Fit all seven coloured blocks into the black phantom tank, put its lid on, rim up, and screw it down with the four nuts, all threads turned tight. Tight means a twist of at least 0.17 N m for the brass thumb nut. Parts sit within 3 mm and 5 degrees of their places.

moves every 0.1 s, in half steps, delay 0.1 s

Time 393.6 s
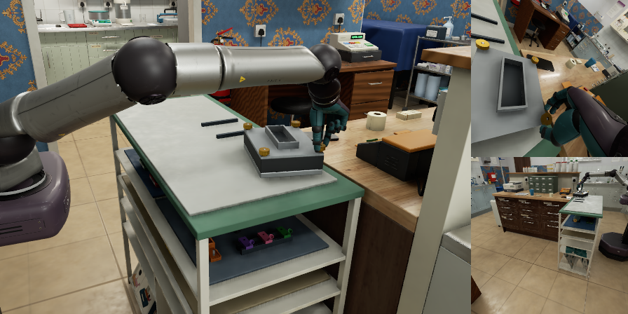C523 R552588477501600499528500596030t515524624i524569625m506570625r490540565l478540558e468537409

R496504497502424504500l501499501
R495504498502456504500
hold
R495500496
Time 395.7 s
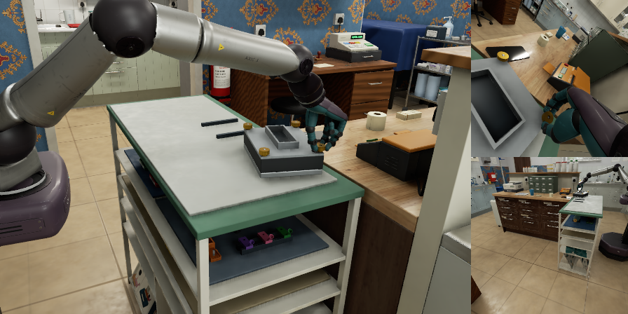C523 R551589477499600500592501539016t514532623i524563625m506564625r490540559l479540553e454510422

R498496501499620498500
R498496501497622499500e490502636
R498496501497624499500t503519494m499488496r500502499l500501499
R498496501497626499500
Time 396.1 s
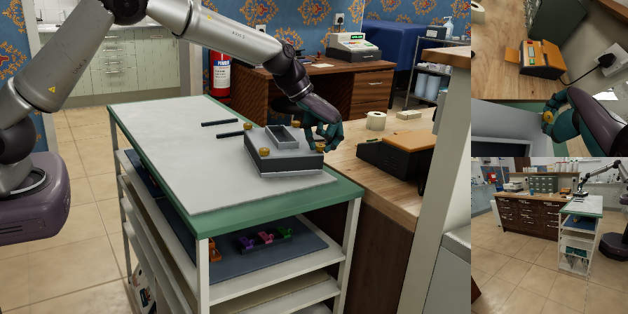C523 R551589477499600502595502468016t515532624i525563625m506563625r490541557l478541552e451508445

R498496501496626500500
R499496503496618502500
R498496501498604501500t502519494i498492498m500492497r499501500
R496498502498576501500t502517494i498494498m500493497
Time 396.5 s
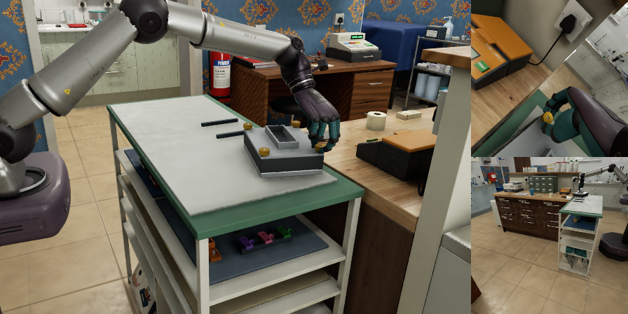C523 R552589477500600501549501413016t515531624i524562625m506562625r490542556l478542551e459524461

Rt502516495
R496498500500498500500t501508498i499497499m500496498
R496496500500456500500t500499500i501499500m500499500r501500500e477438471
R495496498500424500500t500497500i501501500m500501500
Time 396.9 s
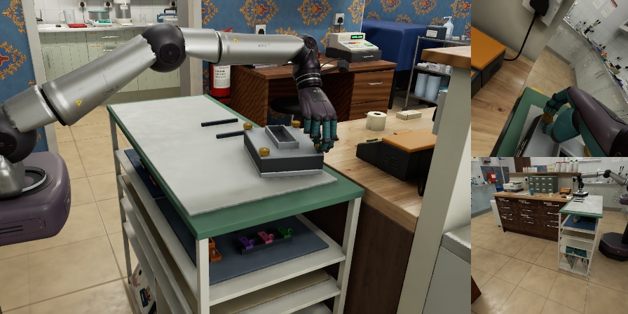C523 R552589477500600500530500405018t515531624i524563625m506563625r490543556l478542551e460527462

R495496498500398500500t500496500i500503500m500504500
R496496500500382500500t500494500i500506500m500506500r500499502l500499501
R495496498502374499500i499506500m500506500r499499502l501497503
R496496497502372499500t500497500i500503500m500503500r499498506l501498505e475444388
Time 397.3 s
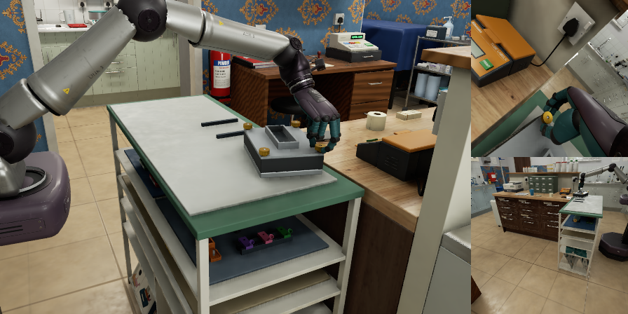C523 R551589477499600500580501439028t515525624i524568625m506568625r491542557l478541551e451509450

R496498497502372499500r500499504
R498498496502376499500l500500502
R501496497504378498500r500500502l500500502
R503496496504382498500e546572347
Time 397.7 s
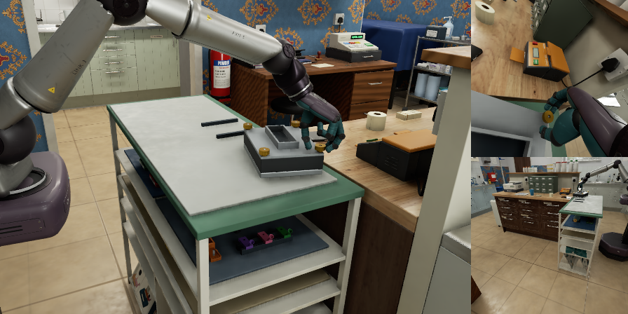C523 R550589477498600499598502520032t515523624i524570625m506570625r490541562l479539556e452508427

R502494495504382498500r500500502
R503494494504382498500r500500502l500500502
R503494494505380497500r500500502
R503498494504376500500
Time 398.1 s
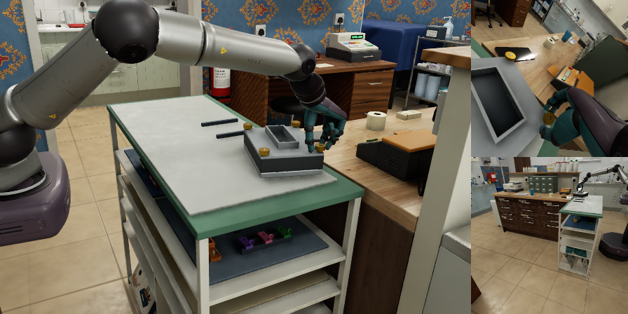C523 R551589477499600498567502574032t515523624i524570625m506570625r490541564l478539558e462526408

R501500493504384500500r500499501l501500501
R500502496503398501500r500499501
R498504496503424501500
R495504498501456502500
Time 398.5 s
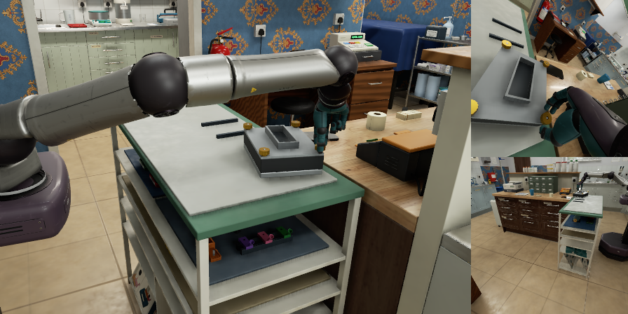C523 R552588477501600500508500600032t515523624i524570625m506570625r490540566l479539559e472543418

R495502498
hold
hold
hold
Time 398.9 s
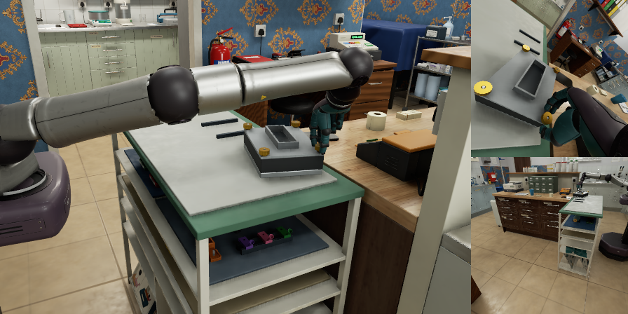C523 R551589477500600500495500600032t515523624i524570625m506570625r490540566l479539559e473545422

R497500499t500504500i500496500m500495500
R497500499500502500500
R497500499500504500500t500504500i499496500m500495500
R497498499500506500500t500504500i499496500m500496500
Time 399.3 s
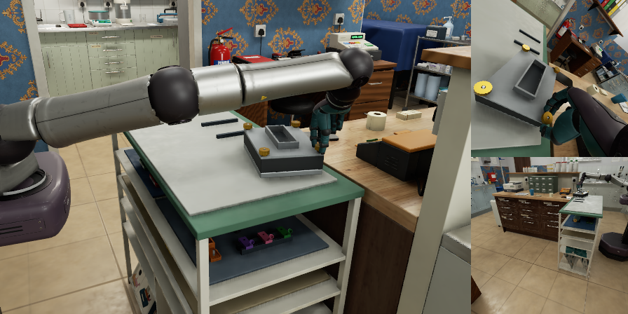C523 R551589477500600500495500600024t515527624i524566625m506565625r490540566l479539559e473545421

R497498499500514500500
R496498497500526500500t500501500i501500500m500499499
R496498497500552500500t501507498i500498499m500496498r500500499l500500499e475464429
R496498497500576500500t502515496i499493498m500492497r500500497l500500498
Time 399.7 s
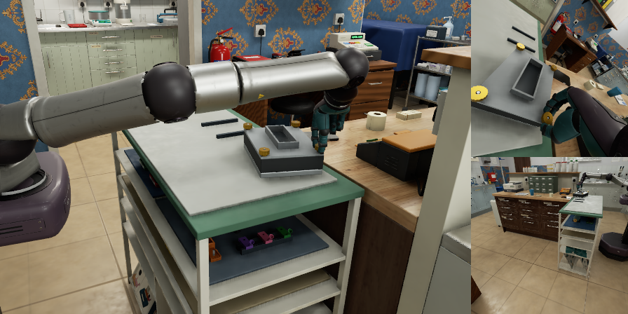C523 R551589477500600500511500599020t515529624i524564625m506564625r490540566l479539559e471541415

R496496500502598499500t502521493i498490497m500489496l500500497
R496498500502612499500t502519494r500500497
R496498500502616499500t502520493i498489497m500488495r500500497l501501497
R496498500502616499500r500500497
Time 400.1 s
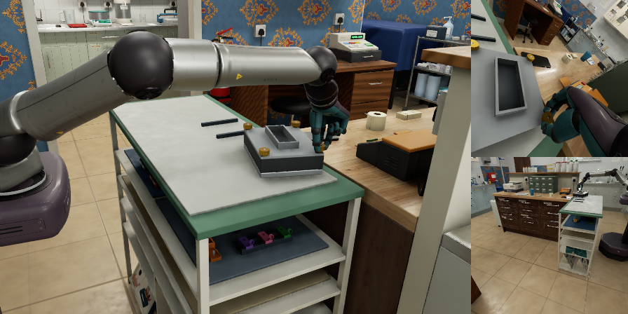C523 R551589477499600500567501574017t514531624i523562625m506563625r490540562l479539556e461524408

R496500500500614500500r500500497l501501498e441388608
R496498500500614500500r500500497l500500498
R496498500499616498500
R496496500499620498500t504518494i499490497r500501498l500500498e472470645
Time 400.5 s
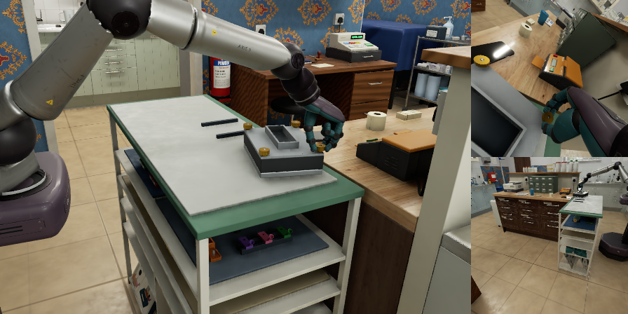C523 R551589477498600501599501514016t514532623i523562625m507563625r491540559l479540553e452507429

R498496501497624499500
R498496501497626499500
R498496501497626499500t502517495i498491497m499489496r499501499l500501499
R498496501497626499500t502516495m499490496
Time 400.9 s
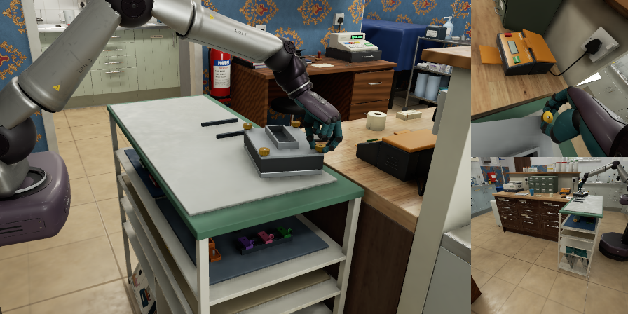C523 R551589477499600502582502443017t516531624i524562625m507562625r490541557l479540552e452510450

R499498503497618499500t502515495i498492497m499492497r499501499
R497496504496606502500t502515496i499494498r500501499l500501499
R495496503498578501500t502513496i499495498m500494498
Rt502514496r500502499
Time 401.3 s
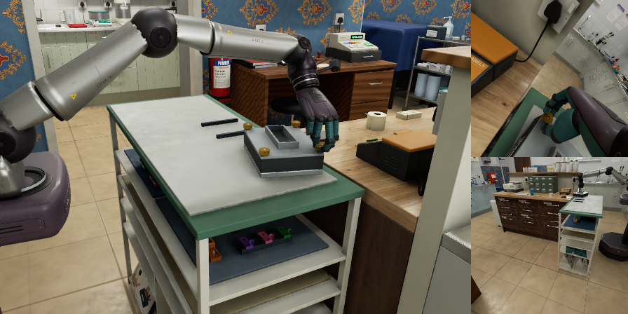C523 R552589477500600501531501405017t515530624i524562625m506562625r490542556l478542551e460529463

R496496500500498500500t501507498i499497499m500496498r500501500
R496496500500456500500t500499500i500499500m500499500r500499500l500499501e478440473
R496496500500424500500t500497500i500501500m500501500
R496496500500398500500t500496500i500503500m500504500
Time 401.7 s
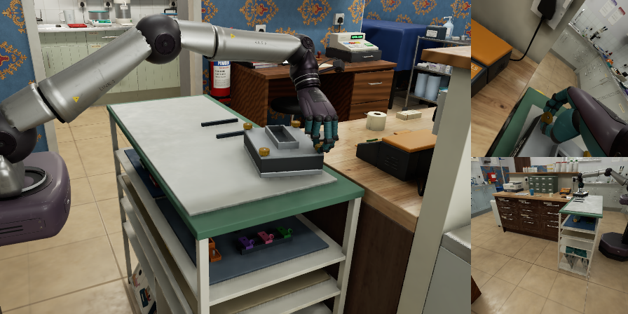C523 R551589477500600501546501411020t516529624i524564625m506563626r490542556l478541551e458522460

R496496500500382500500t499494500i500505500m500507499r500499502l501500501
R495496498502374499500t500496500i499506500m500507499r500499504l500500503e459418401
R496496497502372499500i500504500m500504500l500499503
R496498497502374499500m500501500r500499506l501498506
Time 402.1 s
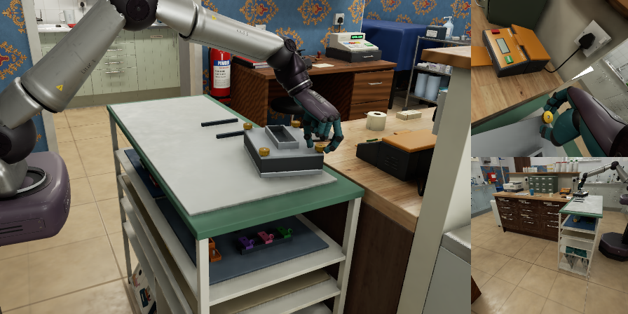C523 R551589477498600500594502465031t515524624i524570625m506571625r490541560l478541554e450507445

R498498496501376497500m500499500l501499504
R500498496503378496500m500499500r500500504l501499504e531534348
R502496495504382498500r500500502
R503494494504384498500r500500502
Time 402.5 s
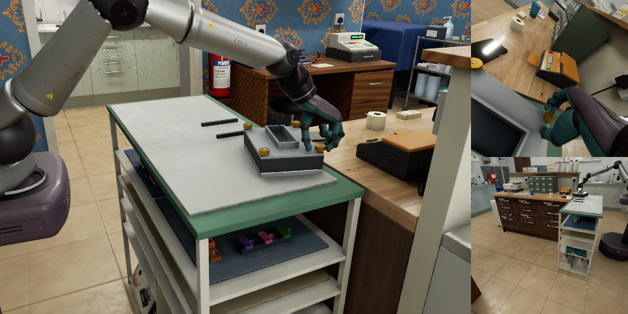C523 R550589477499600499593502538032t515524624i524570625m506570625r490540565l479539559e454510421

R503492494504384498500
R503494494504380500500
R503498494504376500500
R502502495505384502500
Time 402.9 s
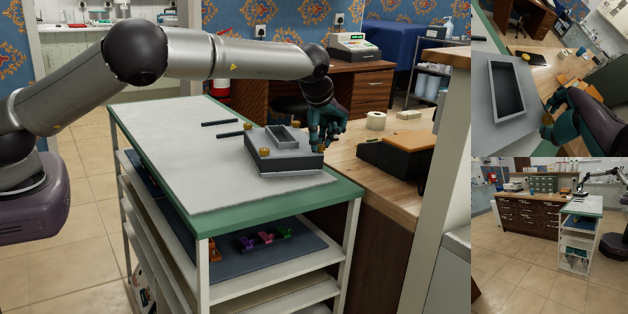C523 R551588477501600499536501593032t515524624i524570625m506570625r490540566l479539559e465531408

R500504496504398503500
R496504497503424501500
R495504498501456502500
hold
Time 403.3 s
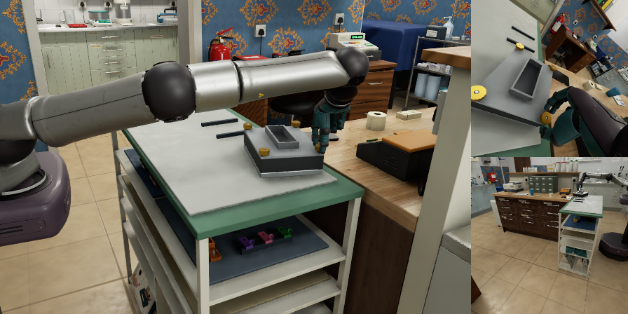C523 R552589477501600501497499600032t515524624i524570625m506570625r490540566l479539559e473544420

hold
hold
hold
hold
Rt500504500i500496500m500496500
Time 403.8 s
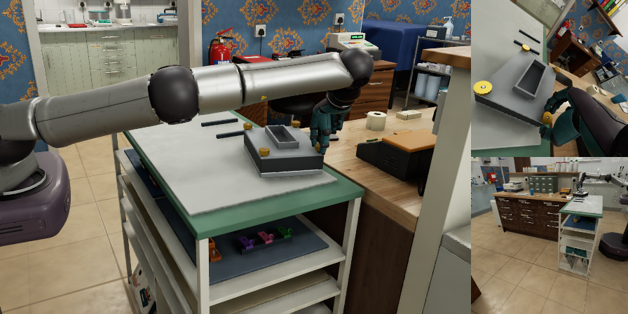C523 R552589477500600500495500600032t515524624i524570625m506570625r490540566l479539559e473545422

R497498499500502500500
R497498499500504500500i500496500m500495500
R496498497500506500500t500503500i500496500m500495500
R496498497500514500500t500503500i500496500
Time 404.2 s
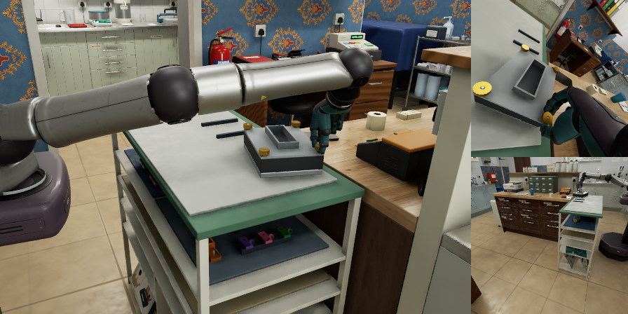C523 R551589477500600500497500600022t515528624i524565625m506565625r490540566l479539559e473545421

R496498497500526500500e489486456
R497498499500550500500i499499500
R497498499500574500500t501509498i499496499m500494498r500501498l500501499
R497498499500598500500t502517494i498492497m500491496r500500497l500500497
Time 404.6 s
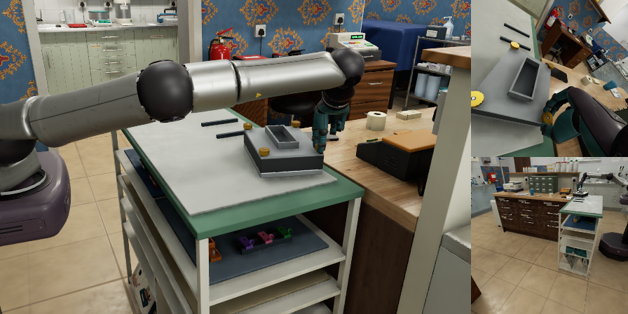C523 R551589477499600500523500597019t515529624i524563625m506563625r490540566l479539559e469539411

R496498500502614499500t502521493i498490496m500489495l501500497
R496498500502618499500r500500497l501501497
R494500501501616497500t502520493i499489497m499489496r500500497l501501498
R496500500500614500500t503520493i499490497r500500497l500500498e441388608
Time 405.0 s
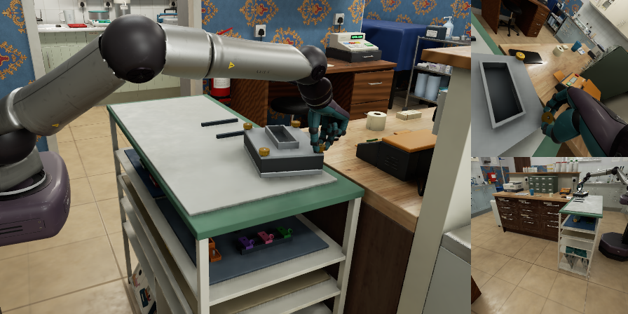C523 R551589477499600500579501561017t514531624i523562625m506563625r490540562l479540555e458518412

R496498500500614500500t504520493r500500497l500500498
R496498500500616500500
R496496500499622498500m500488495r500501497l500501498e471472646
R498496501499624498500
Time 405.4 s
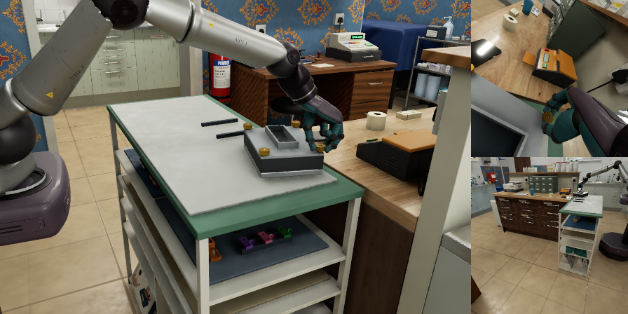C523 R551589477498600502600502496016t515532623i524563625m506563625r490540559l479540553e451506435

R498496501497626499500
R498496501497626499500i498489497r499501499l500501499
R498496501496626500500
R498496501496618500500
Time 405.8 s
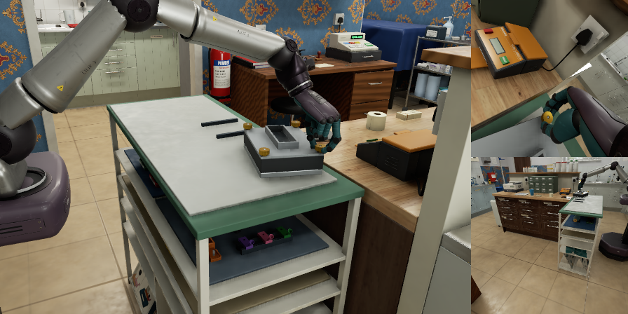C523 R551589477500600502570502428016t516531624i524562625m506562625r490541557l478541552e454514455

R499498503498606501500t502519494i498490497m500490496r500501499
R496498502498578501500t502517495i498492497m500491496
Rt503516496i498493498m500492497r500502499
R495496503500498500500t502508498i499497499m500496498r500501500
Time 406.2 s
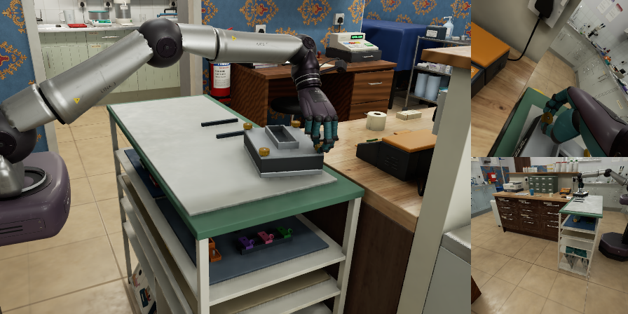C523 R552589477500600501526501403017t515530624i524562625m506562625r490542556l478541551e462532464

R496496500500456500500t501500500i501500500m499500500r500499500e476436472
R496496500500424500500t500498500i501501500m500502500
R496496500502398499500t499496500i500503500m500504500r500499500
R496496500502382499500t499494500i499506500m500506500r500499502l500499501
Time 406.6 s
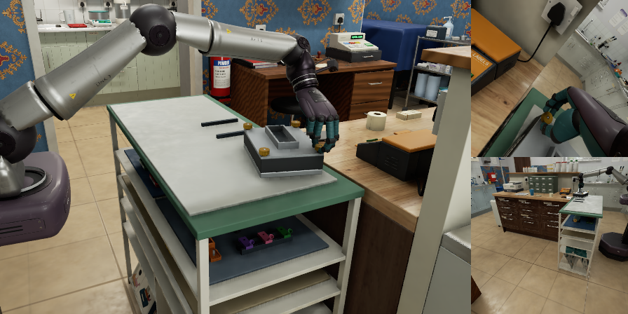C523 R551589477499600500560501420022t515528624i524564626m506565625r490542556l478541551e456518458

R495496498502374499500i499506500m500506500r500499504l501497503
R495496496501372497500t500497500i500504500m500503500l500498505e473442389
R495498496501374497500r500500506l500500504
R498498496502376499500l500500503
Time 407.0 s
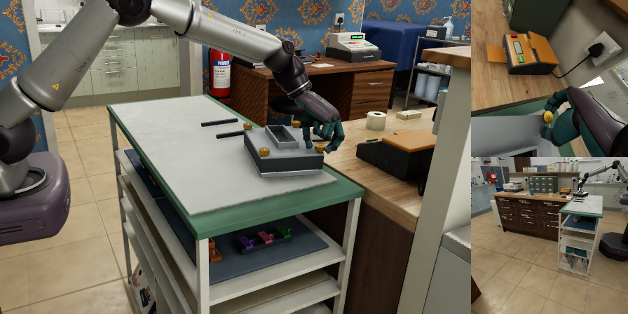C523 R551589477499600500600501493032t515524624i524570625m506570625r490540562l478539556e450506440

R499496498502378499500r500500504
R503496496504382498500l501500502e548570346
R502494495504382498500r500500502
R504492491505384497500l500500502
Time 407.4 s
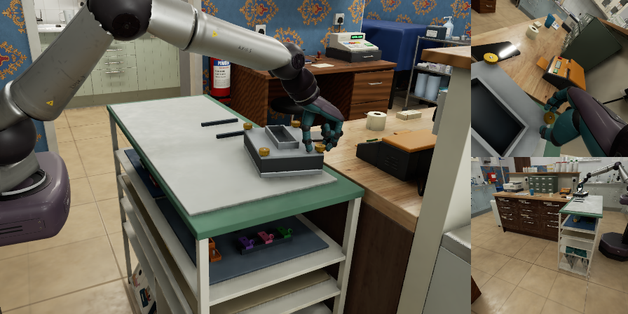C523 R550589478499600499585502553032t515523624i524570625m506570625r490540565l479539558e457515416

R502494492505380497500
R503498494504376500500l500500501
R502502495503384501500
R500504496503398501500
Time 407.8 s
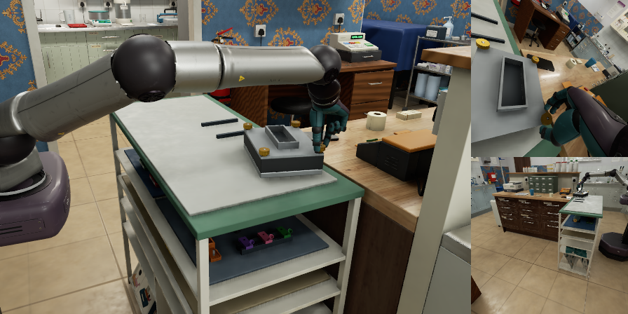C523 R552588477501600499528500596032t515523624i524570625m506570625r490540566l478539559e468536410

R496504497503424501500
R495502498502456504500
hold
hold
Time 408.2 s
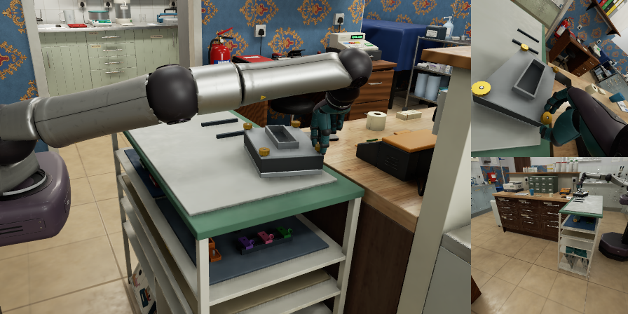C523 R551589477500600501495499600032t515523624i524570625m506570625r490541566l479539560e473545422

hold
hold
R497500499500502500500t500504500i500495500m500495500
hold
R497498499500504500500t500504500i500494500m500495500
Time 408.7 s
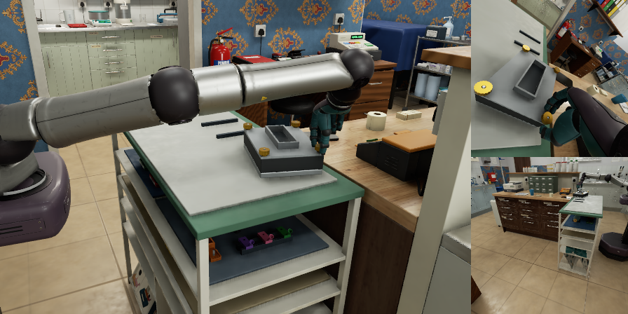C523 R551589477499600501495499600028t515525624i524568626m506568625r490541566l479539560e473545422

R497498499500506500500t500504500i500496500m500496500
R497498499500514500500
R496498497500526500500t500501500m500499500
R497498499500550500500t501507498i499495498m500496498r500500499l500500499e474462432
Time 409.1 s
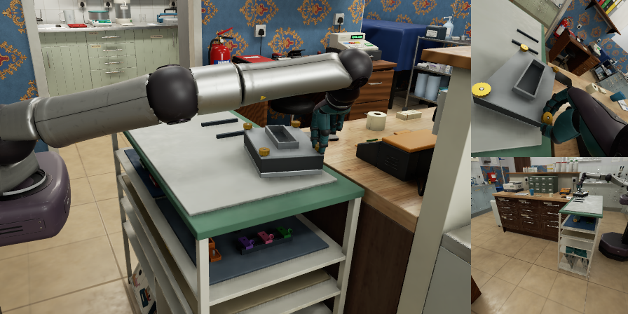C523 R551589477499600501500499600020t515528624i524563626m506564626r490541566l479539560e472543418

R497498499500576500500t502515495i498491497m500492496r500500497l501500497
R497498499500598500500t502521493i498489496m500489495
R496498500499612498500r500500497l501501497
R496498500499618498500i498489497m499489496r500500497l501500498e435376520
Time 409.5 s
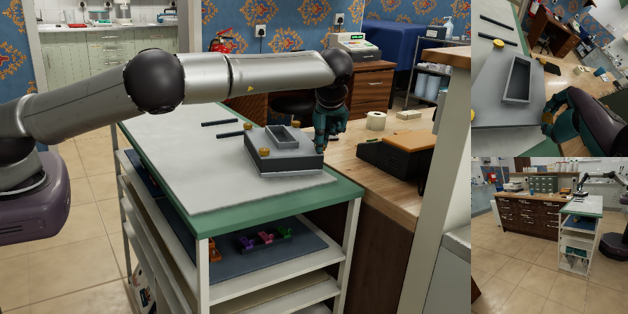C523 R551589477499600500545501589017t515531624i524562625m507563625r490540563l479539557e464529408

R496498500501616497500l500500498
R496498500502614499500t504520494r500500497l500500498
R496498500500614500500t504519494l500500498
R497498499500616500500t504517495i499490497m500489496r500500497l500501498
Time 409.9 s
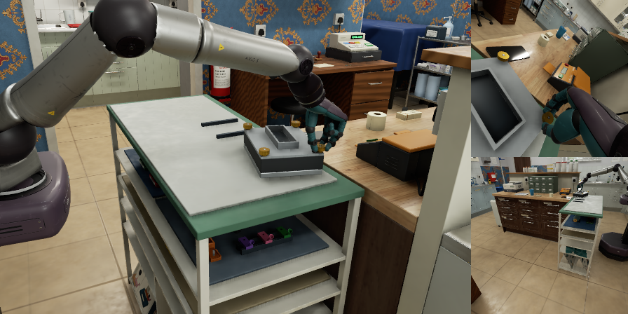C523 R551589477499600501592501539016t514531624i524562625m506563625r490540560l479540554e454510423

R497498499499620498500t504515495i499491497m500491496l500501498e470472649
R497496499497624499500t503513496i499492497m500492497r500501498
R497496499497626499500t503512496l500501499
R498496501496626500500t502511497l500501499
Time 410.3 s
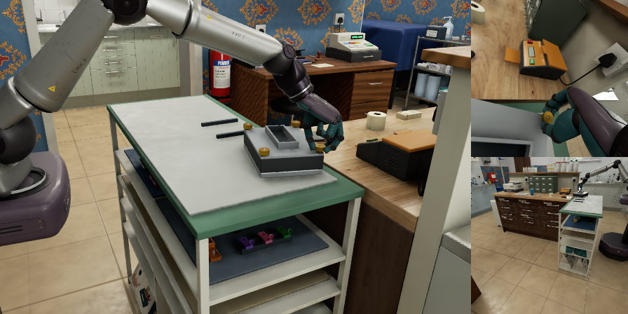C523 R551589477499600502595502468017t515531624i525562625m506563625r491541557l479541552e450508446

R498496501496624500500t501513496r499501499e545590599
R496496502496616500500
R496496502498604501500t501516495r499501499
R496498502498578501500t502517495i498492498m500492497r500501499
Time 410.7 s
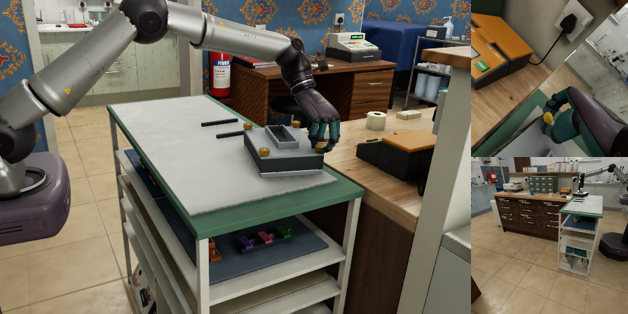C523 R552589477500600501542501409017t515530624i524561625m506562625r490542556l478542551e458524461

hold
R496496500500498500500t502508498i499496499m500496499
R496496500500456500500t500499500i500500499m500499500r500499500
R495496498500422500500t500497500i500502500m500502500
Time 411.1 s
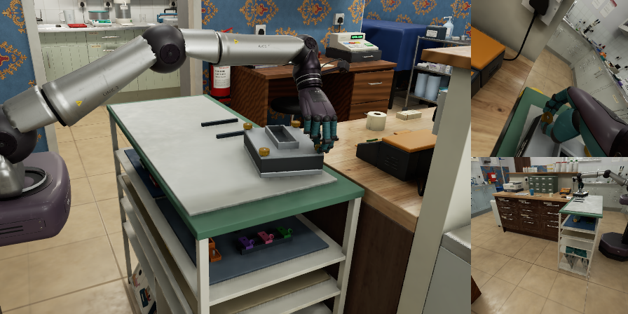C523 R552589477500600500530500405017t515530624i524562626m506563626r490542556l478542551e460527463

R495496498500396500500t499496500i500504500m500504500e450390434
R495496498502382499500t500494500i500506500m500506499r500499502l500499501
R496496500502374499500t500496500i500506499m500505499r500499504l501497503
R496496500502372499500i500503500m500503500r500499507l501498505
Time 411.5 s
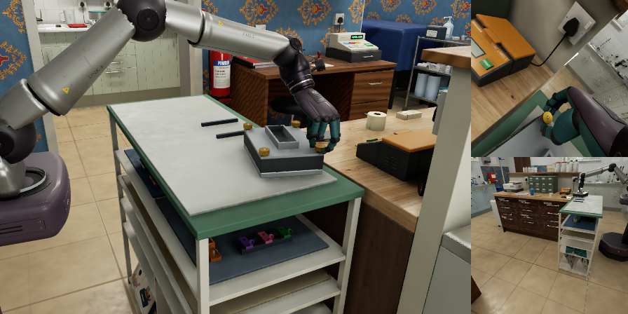C523 R551589477499600500579501439028t515525624i524568625m506568625r490541557l478541552e451509450

R496498497502372499500l500499503
R498498496502376499500r500500504l500500502e516500359
R500498496501378497500i499500500r500500502l500500502
R502496495503380496500r500500502
